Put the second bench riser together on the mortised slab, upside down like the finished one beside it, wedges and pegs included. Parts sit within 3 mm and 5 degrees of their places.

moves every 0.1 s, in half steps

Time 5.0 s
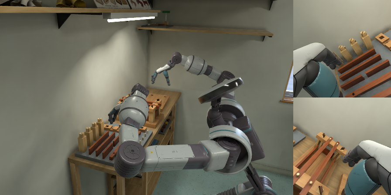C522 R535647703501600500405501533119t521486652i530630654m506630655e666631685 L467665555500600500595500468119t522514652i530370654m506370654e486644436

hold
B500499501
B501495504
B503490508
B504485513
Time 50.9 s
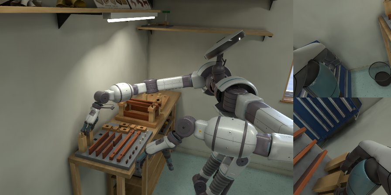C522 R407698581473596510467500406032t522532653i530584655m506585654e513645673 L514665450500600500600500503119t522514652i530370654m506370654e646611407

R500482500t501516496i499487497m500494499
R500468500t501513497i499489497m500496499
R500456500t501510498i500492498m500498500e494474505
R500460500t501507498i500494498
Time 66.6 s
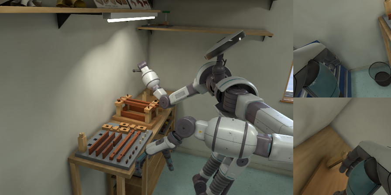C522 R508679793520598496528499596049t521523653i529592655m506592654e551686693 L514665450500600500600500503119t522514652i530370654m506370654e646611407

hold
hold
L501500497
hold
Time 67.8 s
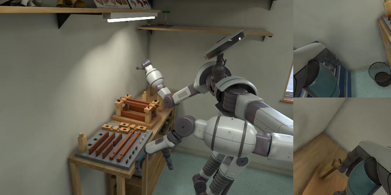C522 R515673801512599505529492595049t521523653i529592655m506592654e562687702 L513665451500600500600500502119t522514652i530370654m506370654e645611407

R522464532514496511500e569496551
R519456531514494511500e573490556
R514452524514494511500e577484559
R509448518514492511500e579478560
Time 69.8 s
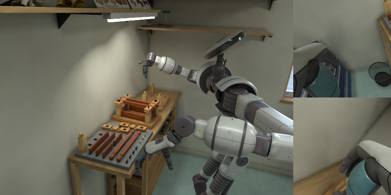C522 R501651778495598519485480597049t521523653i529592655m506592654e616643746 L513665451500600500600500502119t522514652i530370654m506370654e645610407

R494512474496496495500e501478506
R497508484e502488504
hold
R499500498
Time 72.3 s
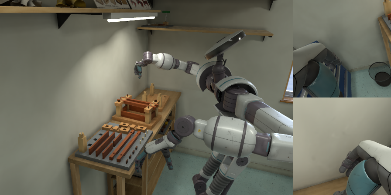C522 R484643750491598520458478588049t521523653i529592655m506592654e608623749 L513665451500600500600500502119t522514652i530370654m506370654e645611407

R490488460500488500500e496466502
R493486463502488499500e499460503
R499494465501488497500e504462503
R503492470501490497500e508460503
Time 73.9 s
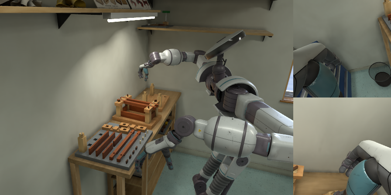C522 R498646734496599514441486579049t521523653i529592655m506592654e623599749 L513665451500600500600500502119t522514652i530370654m506370654e645611407

R534518497492500497500e537492498
R534516497492502497500e535496499
R534522497492502497500e530498497
R530520497492500497500e530500497
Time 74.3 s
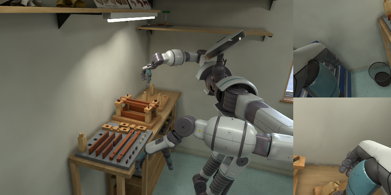C522 R505650733497600509441491580049t521523653i529592655m506592654e630598749 L513665451500600500600500502119t522514652i530370654m506370654e645611407

R528518498494500496500e528500498
R525516497495502498500e526502499
R524516495493502499500e523504498
R521516497493502499500e521500497
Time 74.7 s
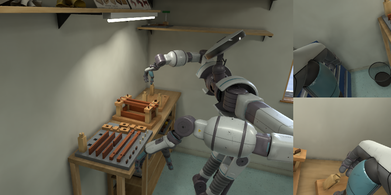C522 R511654732499600504442496581049t521523653i529592655m506592654e636598748 L513665451500600500600500502119t522514652i530370654m506370654e645611407

R519512498495502498500e519500498
R516512497e513504498
R512506497497500499500e508504498
R508506498497500499500e506504499
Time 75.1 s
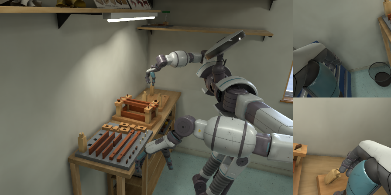C522 R514656731500600501442499582049t521523653i529592655m506592654e639598748 L513665451500600500600500502119t522514652i530370654m506370654e645611407

R504504500497500499500
hold
hold
R500500500
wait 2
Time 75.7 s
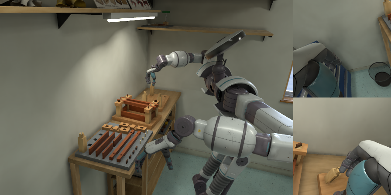C522 R515657731500600500442500582049t521523653i529592655m506592654e640599748 L513665451500600500600500502119t522514652i530370654m506370654e645611407

R512512507500492500500
R529530519500476500500
R542542528500466500500
R548546530499462503500
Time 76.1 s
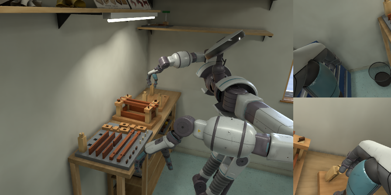C522 R519662734501600500432500573049t521523653i529592655m506592654e649595746 L513665451500600500600500502119t522514652i530370654m506370654e645611407

R548548530498462501500
R546550531498462501500
R544550532498464501500e559480474
R544550532499464503500e551482476
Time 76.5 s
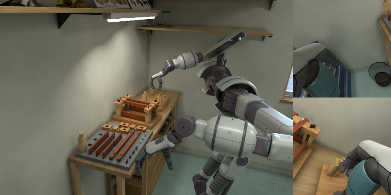C522 R529672740501600500415501552049t521523653i529592655m506592654e662589741 L513665451500600500600500502119t522514652i530370654m506370654e645611407

R544548532501462502500e541480478
R546546531500462500500e529476482
R534536524500472500500e516480488
R515518513e511490495
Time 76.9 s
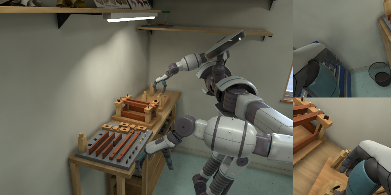C522 R537681746501600500404501530049t521523653i529592655m506592654e668585737 L513665451500600500600500502119t522514652i530370654m506370654e645611407

hold
R499500498
hold
R500514500
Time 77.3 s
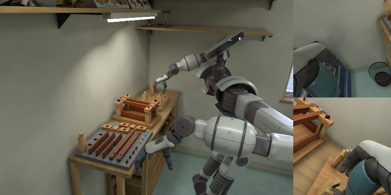C522 R538682746500600500404500528049t521523653i529592655m506592654e669584737 L513665451500600500600500502119t522514652i530370654m506370654e645611407

R500540500i500499500
R498562501t500504500i500495500m500496500
R498568501t500505500i500494500m500495500
R498550501t500505500i500494500m500495500
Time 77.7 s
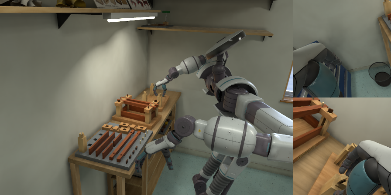C522 R537692746500600500404500529042t521526653i529588655m506589654e665587739 L513665451500600500600500502119t522514652i530370654m506370654e645611407

R500526500t500504500i500495500m500495500
R502506499500500500500t500499500i500499500m500499500e501508502
Rt501512498i500492498m500497499
Rt502524494i500485496m500494498
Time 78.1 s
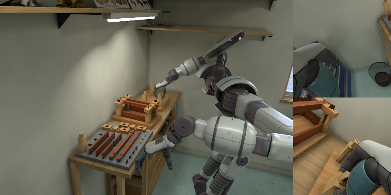C522 R538696746500600499404501529037t521528653i529585655m506586654e664589740 L513665451500600500600500502119t522514652i530370654m506370654e645611407

Rt503530491i500481494m500492497
Rt503526492
Rt503525493i500481495m500491497
Rt502524494i500482495
Rt502523494i500483495m500492498
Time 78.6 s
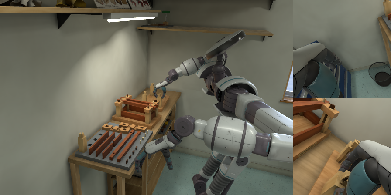C522 R537696746501600499404501529034t521530653i530584655m506585654e664589740 L513665451500600500600500502119t522514652i530370654m506370654e645611407

R500488500t502522495i499484496
R500472500t502520495i499485496m500493498
R500460500t502519496i499486497
R500458500t502518496i500487497m500495499
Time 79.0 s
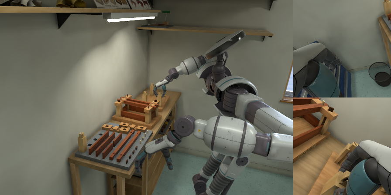C522 R537691746500600499404501529035t521530653i529584655m506585654e666587739 L513665451500600500600500502119t522514652i530370654m506370654e645611407

R500468500t502517496i500488497
R500484500t502516497i500489497
Rt502515497
Rt502514497i500490497m500496498
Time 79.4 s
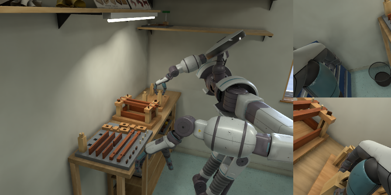C522 R538687746501600500404501529035t521529653i530584655m506585654e667585738 L513665451500600500600500502119t522514652i530370654m506370654e645611407

Ri500491498m500496499
Rt501514497
R502498504500496500500t501516497i500489498m500496499
R508498521500484500500i500489497
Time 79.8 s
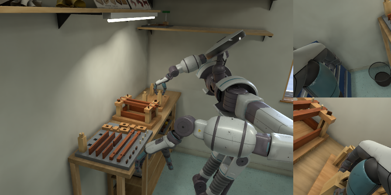C522 R538687746501600499404501528035t521529653i530584655m506585655e666585738 L513665451500600500600500502119t522514652i530370654m506370654e645611407

R512498539500474500500
R516498552500470500500t501514497e504500498
R517500554500468500500i499491498e514534502
R518498556500466500500t502514497e520556504
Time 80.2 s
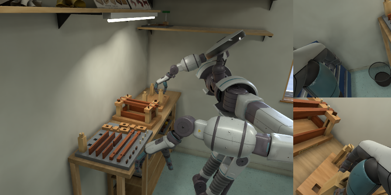C522 R540687754501600500401501511035t521529653i530584655m506585654e667585738 L513665451500600500600500502119t522514652i530370654m506370654e645611407

R519498558500462500500
R520498559500460500500
R517498558500460500500
R517498558500460500500
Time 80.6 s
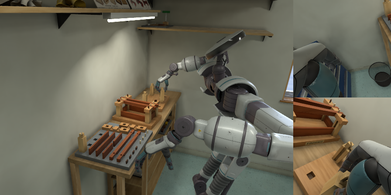C522 R544687767500600499402500480035t521529653i529585655m506585654e669599739 L513665451500600500600500502119t522514652i530370654m506370654e645611407

R518496560500458500500
R518496560502458499500
R516498561501460497500
R518500560501460497500
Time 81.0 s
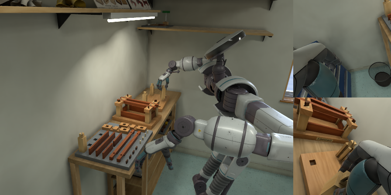C522 R548686780500600499412499452035t521529653i529585655m506585654e663607743 L513665451500600500600500502119t522514652i530370654m506370654e645611407

R518500560501460497500
R518498560502460499500
R518500560501460497500
R519500562501460497500
